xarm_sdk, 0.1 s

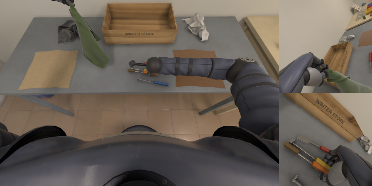R 515 -62 23, 1 0 -100, 99 -13 1, 26, tips 16 29 124, 21 70 126, 4 70 125, -12 69 122, -27 67 109. L 591 273 353, 24 -24 -94, -66 67 -34, 0, tips 15 -55 118, 23 -57 126, 4 -48 122, -12 -50 122, -28 -52 110. Base. Head 0 66. Camera 110 0 596, 41 0 -91, 0 -100 0
right.set_servo_cartesian([514.7, -61.6, 22.7, 179.7, -0.1, 82.4])
right.set_gripper_position(230)
right.move_thumb(15.8, 28.7, 124.2)
right.move_index(20.7, 69.5, 125.5)
right.move_middle(4.0, 69.7, 124.9)
right.move_ring(-12.0, 68.7, 121.6)
right.move_little(-27.1, 66.8, 109.3)
left.set_servo_cartesian([590.8, 273.0, 353.5, -160.0, 0.1, -135.5])
left.set_gripper_position(0)
left.move_thumb(15.2, -54.8, 118.3)
left.move_index(23.0, -57.3, 125.6)
left.move_middle(4.3, -48.1, 121.9)
left.move_ring(-12.3, -49.7, 121.5)
left.move_little(-28.0, -51.5, 109.6)
base.move(0.0, 0.0, 0.0)
head.move(0.1, 65.9)

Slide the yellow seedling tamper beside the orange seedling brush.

right.set_servo_cartesian([503.4, -87.3, 22.2, 179.7, -0.1, 80.2])
right.set_gripper_position(98)
right.move_thumb(16.6, 46.8, 118.9)
right.move_index(20.7, 58.0, 123.1)
right.move_middle(4.4, 66.0, 123.9)
right.move_ring(-11.9, 66.2, 120.9)
right.move_little(-27.1, 66.6, 109.3)
left.set_servo_cartesian([590.4, 273.1, 353.3, -160.0, 0.1, -135.5])
left.move_thumb(20.1, -76.4, 103.4)
left.move_index(19.6, -34.5, 115.0)
left.move_middle(5.1, -44.6, 120.3)
left.move_little(-27.9, -51.5, 109.6)
base.move(-0.1, 0.0, 0.0)
